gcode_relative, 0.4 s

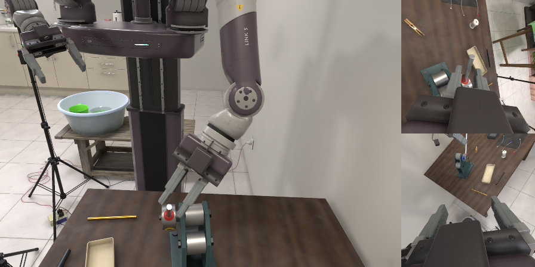R 305 -91 1166, 38 66 -64, 79 -59 -14, 94. L 569 279 1016, 41 -46 -79, -24 -89 39, 28. Camera 929 380 1351, -88 -14 -46, -17 98 3

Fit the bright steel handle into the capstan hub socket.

T2 G91 G1 X6.3 Y-7.6 Z-12.2
